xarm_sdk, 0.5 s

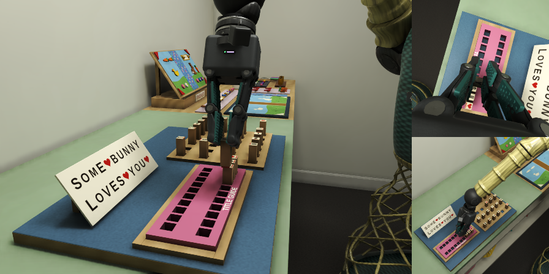R 762 257 900, 17 39 -91, 91 -42 -1, 15. Camera 866 703 1036, -16 -94 -30, -99 16 1
arm.set_servo_cartesian([762.0, 257.2, 899.8, -179.2, -24.9, 64.5])
arm.set_gripper_position(114)

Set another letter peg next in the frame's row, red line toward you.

arm.set_servo_cartesian([761.7, 258.5, 873.1, -179.6, -25.2, 64.7])
arm.set_gripper_position(62)
